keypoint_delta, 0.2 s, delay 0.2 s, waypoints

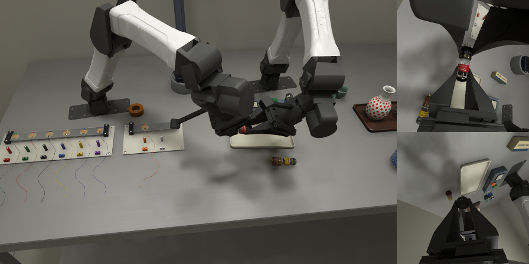R 83 562 538, 55 77 32, -20 -25 95, 24. L 130 567 549, -68 73 6, -19 -27 94, 21. Camera 686, 1 73 69, 100 -1 0

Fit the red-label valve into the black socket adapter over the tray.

R499500499500497511504501493 L501500499499499505500501496
